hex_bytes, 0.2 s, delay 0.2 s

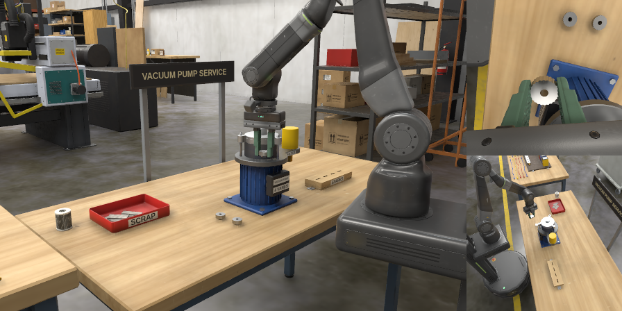R 89 298 1196, 0 100 0, -90 0 44, 27. Base. Camera 514, 0 25 97, 100 0 0

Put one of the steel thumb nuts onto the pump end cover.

63D7496C180B7EF425D4B800800800
